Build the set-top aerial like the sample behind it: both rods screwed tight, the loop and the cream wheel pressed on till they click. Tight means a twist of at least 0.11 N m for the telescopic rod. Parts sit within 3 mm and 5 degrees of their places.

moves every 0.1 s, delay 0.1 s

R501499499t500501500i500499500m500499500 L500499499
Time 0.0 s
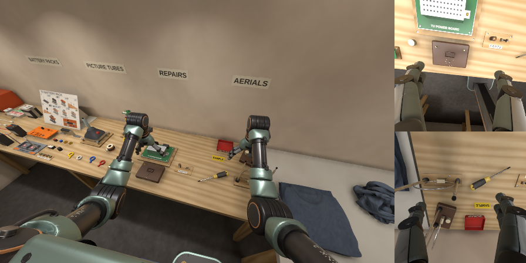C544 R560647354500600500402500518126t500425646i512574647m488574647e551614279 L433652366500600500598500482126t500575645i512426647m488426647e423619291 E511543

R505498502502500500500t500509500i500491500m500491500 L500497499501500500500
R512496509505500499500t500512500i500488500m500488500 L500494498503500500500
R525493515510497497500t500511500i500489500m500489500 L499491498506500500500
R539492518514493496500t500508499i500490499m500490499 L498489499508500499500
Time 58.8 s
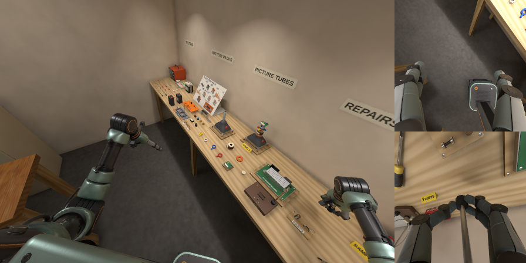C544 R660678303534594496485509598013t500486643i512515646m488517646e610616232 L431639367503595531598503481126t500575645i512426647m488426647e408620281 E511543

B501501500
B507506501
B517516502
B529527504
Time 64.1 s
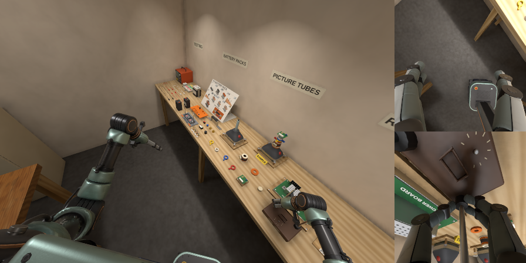C544 R612700316500596530400498505014t500484644i512515645m488516646e591628224 L431639367503595531598503481126t500575645i512426647m488426647e409620282 E511543

hold
hold
R499501499501512500500
R499501499501526500500
R498501499500540500500
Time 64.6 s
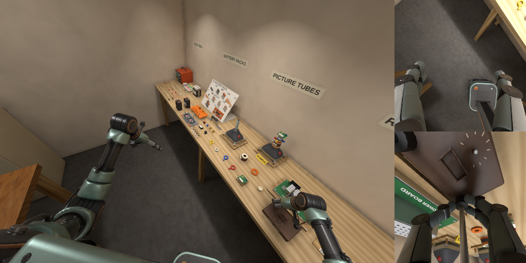C544 R612700316503595530401498516014t500484644i512515645m488516646e589629223 L431639367503595531598503481126t500575645i512426647m488426647e409620282 E511543

R497501499500549500500t500524488i500479490
R497501500500554500500
R497501500500555500500
R497500501500557500500
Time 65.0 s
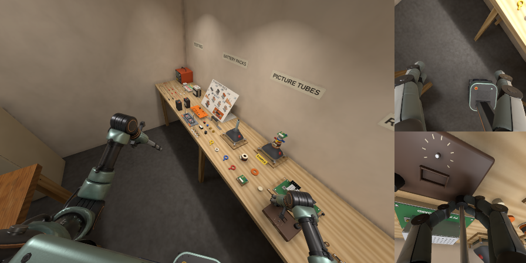C544 R612700316521596521433498574014t500484644i512515645m488516645e580633229 L431639367503595531598503481126t500575645i512426647m488426647e409620282 E511543

R498500501500557500500
R498500502500557500500
R499500502500556499500
R499500502500556499500
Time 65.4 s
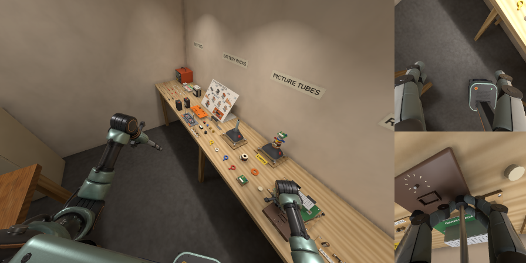C544 R611700317529596499507499600014t500484644i512515645m488516646e575632242 L431639367503595531598503481126t500575645i512426647m488426647e409620281 E511543

R500500502501556500500
R500500502501556500500
R501500501500555500500
R501500501500556500500
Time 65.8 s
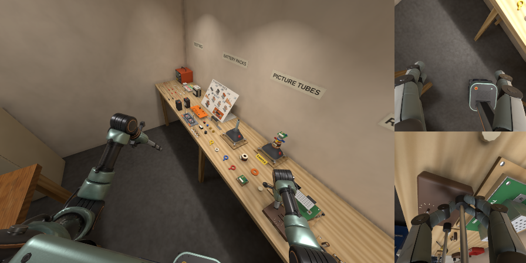C544 R611700317521595479576498565014t500485644i512515645m488516646e578626256 L431639367503595531598503481126t500575645i512426647m488426647e409620281 E511543

R502500501500556500500
R502500500500556500500
R502500500501556500500
R502500499501555499500
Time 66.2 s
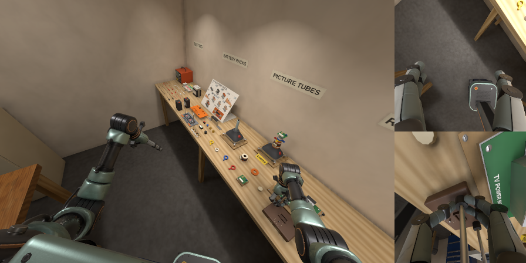C544 R611700317499595470600499492014t500485644i512515645m488516646e585619264 L431639367503595531598503481126t500575645i512426647m488426647e409620281 E511543

R502500499500556500500
R502500498500555500500
R502500498500556500500
R501501497500556500500
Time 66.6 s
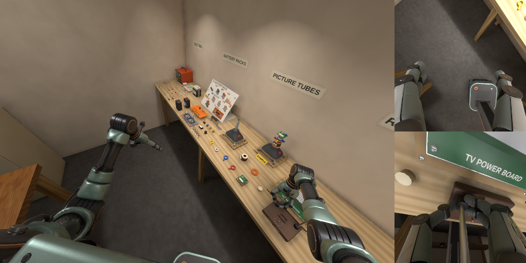C544 R612700318478596480564498423014t500485644i512515645m488516646e592618260 L431639367503595531598503481126t500575645i512426647m488426647e408620281 E511543

R501501497501554500500
R500500497501548500500
R500500497500537500500
R499500498500522500500
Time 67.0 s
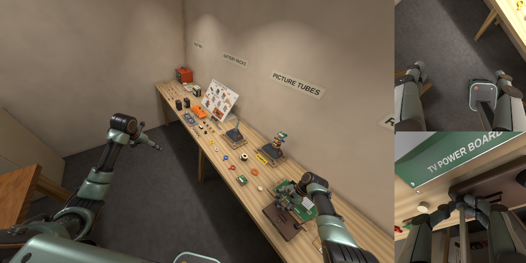C544 R612700318470596499498499400014t500485644i512515645m488516646e596622249 L431639367503595531598503481126t500575645i512426647m488426647e408620282 E511543

R499500499500509500500
hold
hold
R499499499500500500500
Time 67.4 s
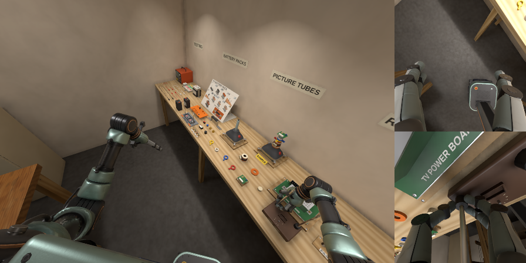C544 R612700317470595503484498401014t500485644i512515645m488516646e596622247 L431639367503595531598503481126t500575645i512426647m488426647e409620281 E511543

hold
hold
hold
R499499499500500500500
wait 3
R499500499500498500500t500519491i500484493m500483493
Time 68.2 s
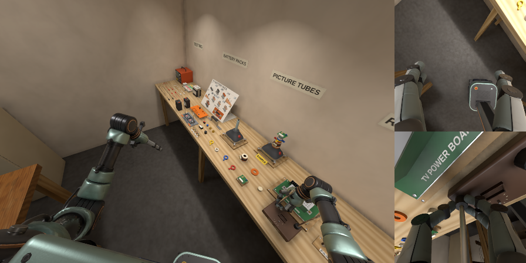C544 R612700317470595503484498401014t500485644i512515645m488516646e596622246 L431639367503595531598503481126t500575645i512426647m488426647e408620281 E511543

R499500500501497500500t500507498i500494498m500494498
R498500500501495500500t500499500i500501500m500501500
R498501500500492500500t500498500i500502500m500502500
R498501500500484501500t500497500i500503500m500503500
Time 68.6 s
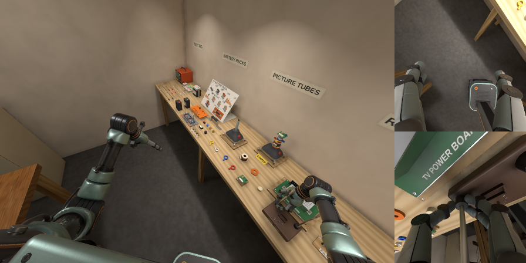C544 R612700318470596501491499400018t500483644i512517646m488518646e596622248 L431639367503595531598503481126t500575645i512426647m488426647e408620281 E511543

R498500500500474501500t500496500i500504500m500504500
R498499501500461501500t500494500i500506500m500504500
R497498502500449501500t500495501i500505501
R497498501500444501500m500502501
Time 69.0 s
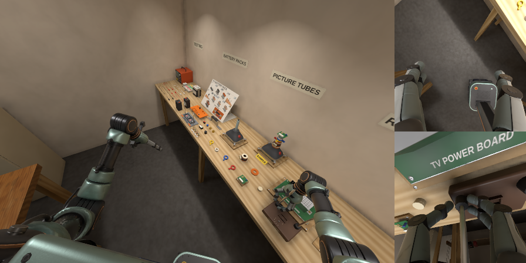C544 R611701318472595486541499409028t500477644i512522646m488522646e593618259 L431639367503595531598503481126t500575645i512426647m488426647e408620281 E511543

R497499500500443502500
R497499499499443502500m500501500
R497498498499444501500t500499500m500501500
R497498498499443500500
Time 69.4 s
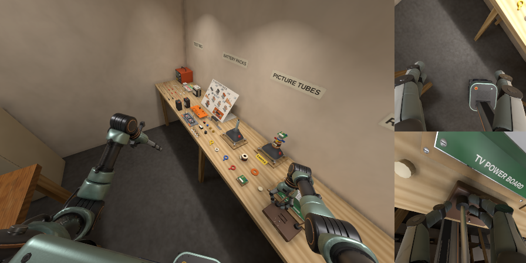C544 R611701317489594468595500467031t500475645i512524647m488523647e587616268 L431639367503595531598503481126t500575645i512426647m488426647e408620281 E511543

R497499498499443500500
R496499497500443500500
R497499497500444500500
R498499496500443500500
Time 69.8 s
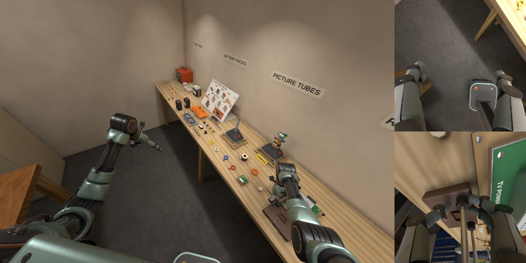C544 R610701317516594470589500546032t500475645i512524647m488524647e578624261 L431639367503595531598503481126t500575645i512426647m488426647e409620281 E511543

R499499496500444500500
R499500496500444500500
R500500496500443499500
R501500496500444499500
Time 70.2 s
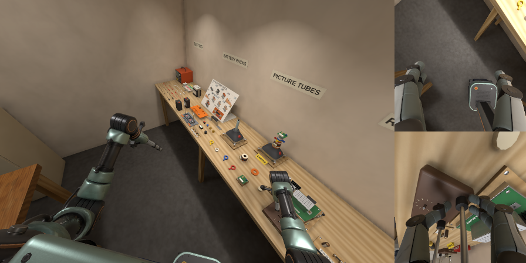C544 R610701317533594491528499596032t500475645i512524647m488524647e573631245 L431639367503595531598503481126t500575645i512426647m488426647e409620281 E511543

R502500496499444500500
R502499496499444500500
R502499496500443500500
R503500497500442500500
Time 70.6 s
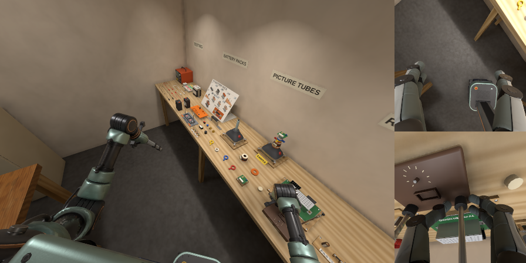C544 R611701316530594517451500587032t500475645i512524647m488524647e576634229 L431639367503595531598503481126t500575645i512426647m488426647e409620281 E511543

R504500498500444500500
R503499499500452500500
R502499499500464500500
R501499499500479500500
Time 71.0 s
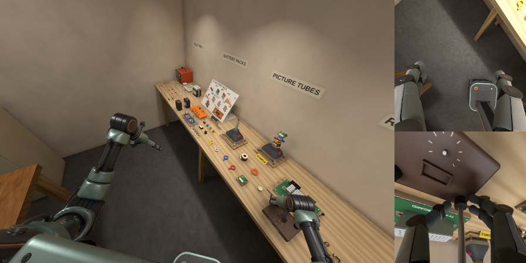C544 R611701316513594532407500537032t500475645i512524647m488524647e586631221 L431639367503595531598503481126t500575645i512426647m488426647e409620282 E511543

hold
hold
hold
hold
